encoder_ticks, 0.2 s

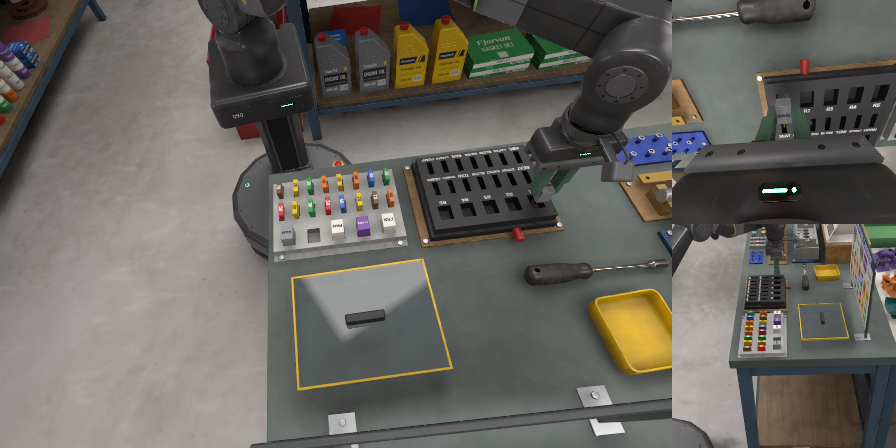R joints -43 69 28 0 83 50, 640 457 81, 0 0 -100, -12 -99 0, 21. Torso joints 471. Base. Camera 926 81 588, -52 3 -86, 21 97 -9
1556,2829,2372,2050,2993,2619,21,471,0,0,2048

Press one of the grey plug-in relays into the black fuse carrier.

1556,2833,2373,2050,2987,2620,0,471,0,0,2048
